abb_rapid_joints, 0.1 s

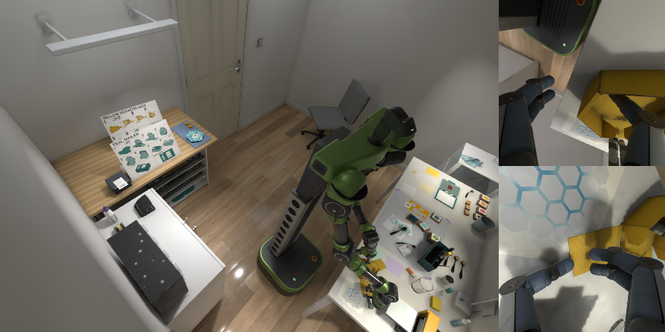R joints -19 20 51 -13 -67 -105, 506 -38 768, -28 35 -89, -55 70 45, 19, tips 0 -19 129, 12 18 130, -12 17 130. L joints -26 -19 98 -16 -52 -117, 344 70 790, -8 -33 -94, 89 39 -22, 81, tips 0 49 146, 12 -48 147, -12 -48 147. Torso joints 743. Base. Camera 182 -910 2278, -44 48 -76, 65 75 10
T_ROB_R: MoveAbsJ [-18.8,20.0,51.0,-13.5,-67.4,-104.6], vmax, fine, tool0;
T_ROB_R: g_MoveTo 19.3;
T_ROB_R: Set_thumb [0.0,-18.8,128.8];
T_ROB_R: Set_index [11.5,17.8,130.3];
T_ROB_R: Set_middle [-11.5,17.5,130.2];
T_ROB_L: MoveAbsJ [-25.8,-18.8,97.7,-16.4,-51.9,-116.5], vmax, fine, tool0;
T_ROB_L: g_MoveTo 80.5;
T_ROB_L: Set_thumb [0.0,49.4,145.5];
T_ROB_L: Set_index [11.5,-48.2,146.9];
T_ROB_L: Set_middle [-11.5,-48.2,146.9];
Set_torso [743.5];
Set_base [0.0,0.0,0.0];

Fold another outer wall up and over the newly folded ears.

T_ROB_R: MoveAbsJ [-19.1,19.8,51.5,-13.4,-67.9,-104.4], vmax, fine, tool0;
T_ROB_R: g_MoveTo 20.3;
T_ROB_R: Set_thumb [0.0,-19.0,129.1];
T_ROB_R: Set_index [11.5,17.9,130.2];
T_ROB_R: Set_middle [-11.5,17.7,130.3];
T_ROB_L: MoveAbsJ [-25.0,-18.2,96.5,-14.8,-52.0,-118.0], vmax, fine, tool0;
T_ROB_L: g_MoveTo 88.7;
T_ROB_L: Set_thumb [0.0,57.7,145.2];
T_ROB_L: Set_index [11.5,-48.1,147.0];
T_ROB_L: Set_middle [-11.5,-48.1,147.0];
Set_base [0.2,0.1,0.0];
